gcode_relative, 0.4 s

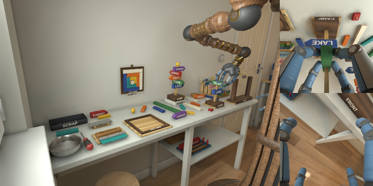R 324 -542 819, 63 9 -77, 12 -99 -1, 195, tips 0 -110 179, 109 0 179, 0 109 179, -109 0 179. L 489 -154 1031, 46 10 -88, -74 59 -32, 36, tips 0 29 178, 27 -2 178, 1 -28 176, -29 1 177. Base. Camera -489 990 1309, 89 -37 -26, -39 -92 1

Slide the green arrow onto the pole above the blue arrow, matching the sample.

T2 G91 G1 X-0.3 Y0.6 Z-32.8 A0.0 B0.0 C0.0 S21.4
